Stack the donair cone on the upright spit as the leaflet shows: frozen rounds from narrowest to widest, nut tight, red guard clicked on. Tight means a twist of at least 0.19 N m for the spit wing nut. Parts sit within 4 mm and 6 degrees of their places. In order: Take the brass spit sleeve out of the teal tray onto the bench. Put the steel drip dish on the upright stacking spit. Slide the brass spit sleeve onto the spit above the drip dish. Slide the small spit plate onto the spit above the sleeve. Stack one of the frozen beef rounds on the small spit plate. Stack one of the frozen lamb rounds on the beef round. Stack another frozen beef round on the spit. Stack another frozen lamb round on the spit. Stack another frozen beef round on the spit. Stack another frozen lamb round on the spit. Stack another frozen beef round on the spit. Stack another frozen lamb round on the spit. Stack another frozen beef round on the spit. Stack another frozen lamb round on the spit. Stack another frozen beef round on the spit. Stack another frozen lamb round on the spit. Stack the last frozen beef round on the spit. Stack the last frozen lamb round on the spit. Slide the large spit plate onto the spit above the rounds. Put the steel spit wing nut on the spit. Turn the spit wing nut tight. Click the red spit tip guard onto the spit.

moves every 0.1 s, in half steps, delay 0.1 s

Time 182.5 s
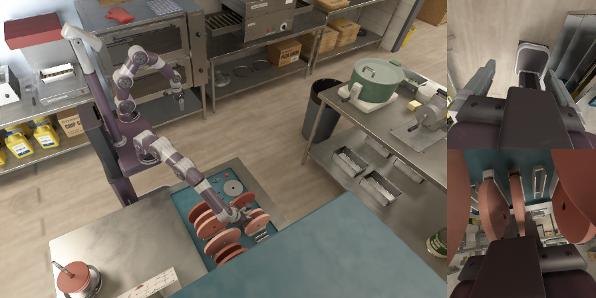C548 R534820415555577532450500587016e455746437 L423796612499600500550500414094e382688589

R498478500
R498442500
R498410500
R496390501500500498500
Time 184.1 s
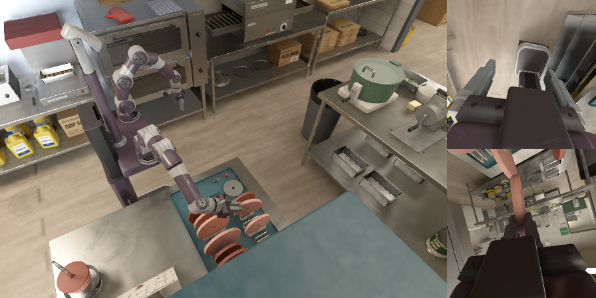C548 R518772401582551525478488597016e433713437 L423796612499600500550500414094e382688589

R449484463515524478500
R449484463515524478500
R447484464514524476500
R447484464512526474500
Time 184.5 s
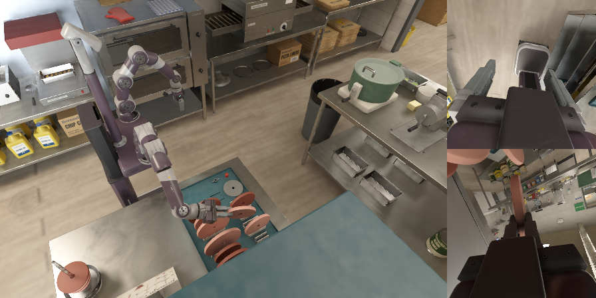C548 R507769392593533513493479598016e425713435 L423796612499600500550500414094e382688589

R445484464511526477500
R446484466511524477500
R446482466510524475500
R443484465510526475500
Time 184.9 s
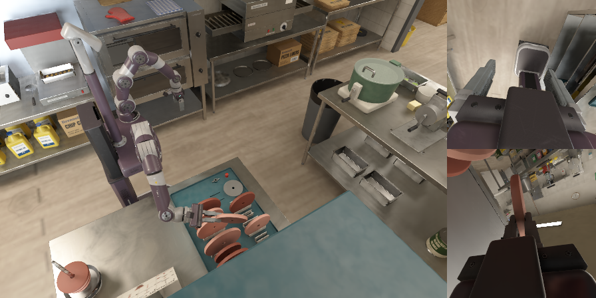C548 R495766384599515496508471595016e418713434 L423796612499600500550500414094e382688589

R442484465510526475500
R440484466510526473500
R440484466508526473500
R438484468506526476500
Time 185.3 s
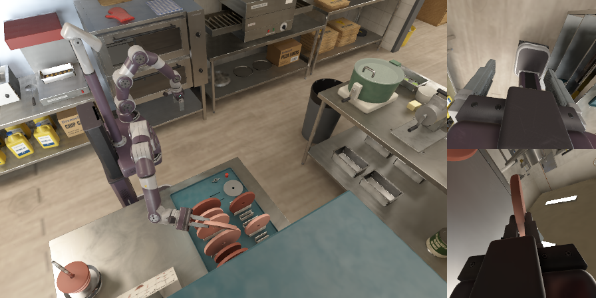C548 R482763376597497476520461590016e412715433 L423796612499600500550500414094e382688589

R436484469506526476500
R434484469506526474500
R434484469506526474500
R434484469506526474500
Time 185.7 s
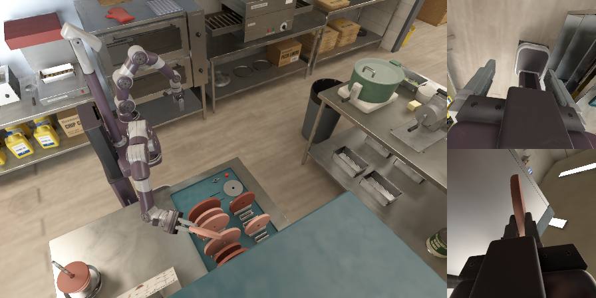C548 R468761368588481457530452583016e408717433 L423796612499600500550500414094e382688589

R430486470506526474500
R429486473506526474500
R429486473506528474500
R427484473504528476500
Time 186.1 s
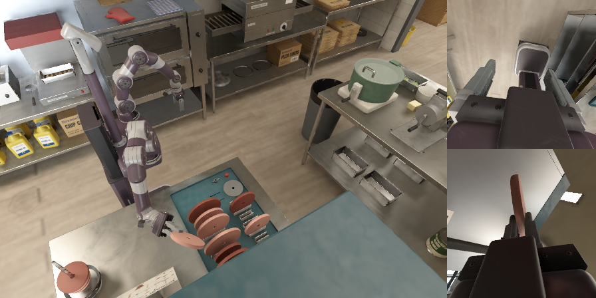C548 R454759362575469441536444574016e405719432 L423796612499600500550500414094e382688589

R426484476504526476500
R426486476506526474500
R424486476506528474500
R424486478504528476500
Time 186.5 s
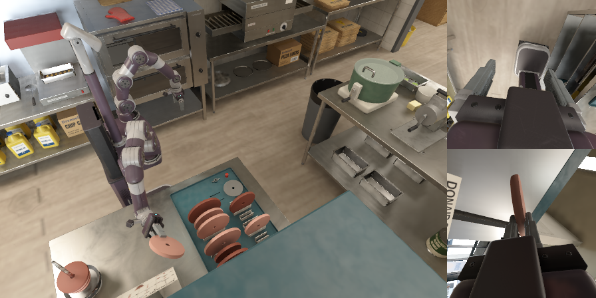C548 R437756356554461425539433563016e403720432 L423796612499600500550500414094e382688589

R427488482505526478500
R434488484503524481500
R436488485503524481500
R434488486503524481500
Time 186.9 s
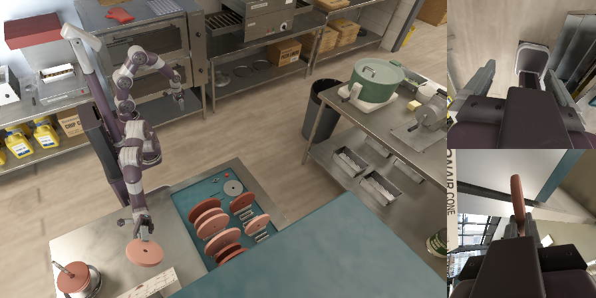C548 R419754351527457414540424551016e401719433 L423796612499600500550500414094e382688589

R431488487505526480500
R426490486505528478500
R422488487505528478500
R421488489507528478500
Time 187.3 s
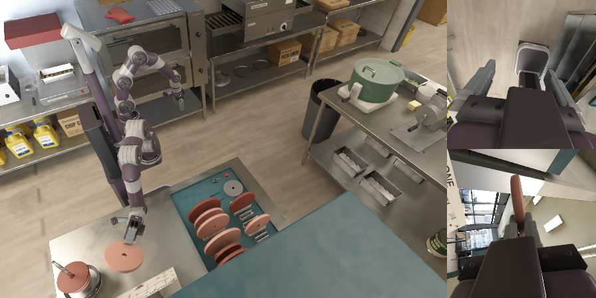C548 R405753348505458409537417541016e400718433 L423796612499600500550500414094e382688589

R421488491507530478500
R421490491505530480500
R424490493505530480500
R424490495507530480500
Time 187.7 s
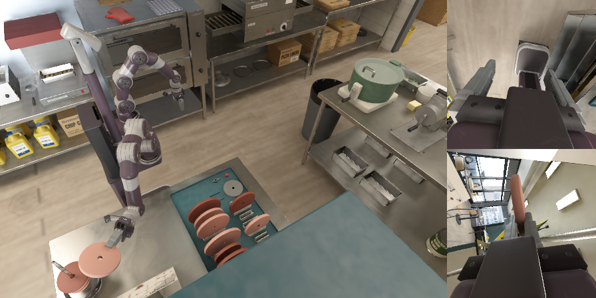C548 R385752346475466410530408526016e399714435 L423796612499600500550500414094e382688588

R425490497508530482500
R425490499506530482500
R426492501506530482500
R428492502508530482500
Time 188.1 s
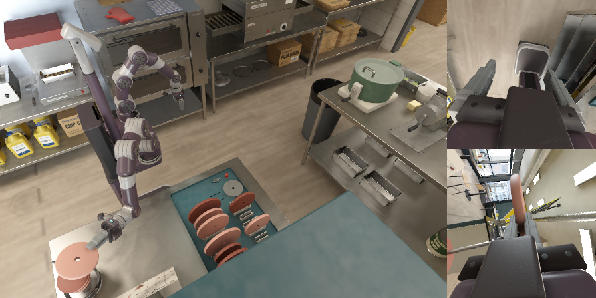C548 R368751345450477417521403514016e397711435 L423796612499600500550500414094e382688588

R429490504508530482500
R431490505506530482500
R431492505506530482500
R431496505508530483500
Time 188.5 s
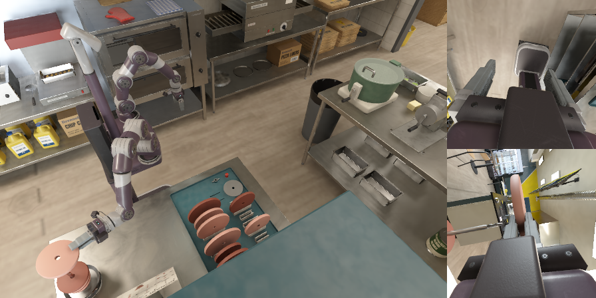C548 R352751346429491430508400504016e395708435 L423796611499600500550500414094e382688588

R447510503505522488500
R474534503500512494500
R492536502500504498500
R502518500
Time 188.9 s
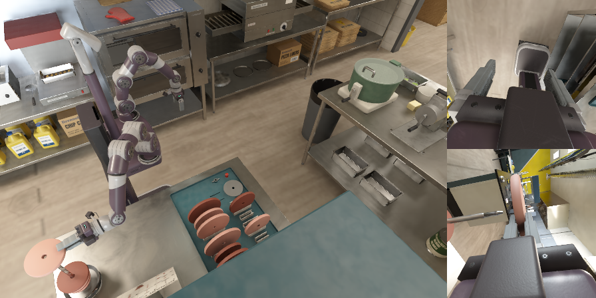C548 R342756346419500441500400499016e393711431 L423796611499600500550500414094e382688589

R502500501
hold
hold
R500496502
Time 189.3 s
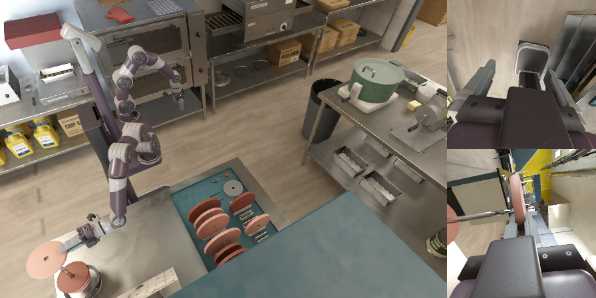C548 R342758346419501441500400499016e393712431 L423796611499600500550500414094e382688589

hold
R503496503
R503496503
hold
